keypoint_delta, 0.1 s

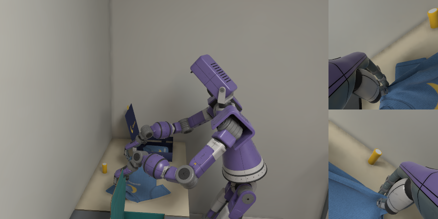R -185 931 1687, 1 100 0, -100 0 5, 1, tips 16 41 123, 21 56 125, 4 56 125, -12 51 122. L -199 930 1375, 0 100 0, 100 0 -4, 0, tips 15 -47 121, 21 -59 126, 3 -52 124, -12 -51 122. Base. Camera 1008, 1 32 95, 100 -4 0

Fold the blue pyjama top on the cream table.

R500497500496500500504500500t500511496i499492497m499498499r500501500 L500497500t506467478i499527487m502509495r500500500 B500500500
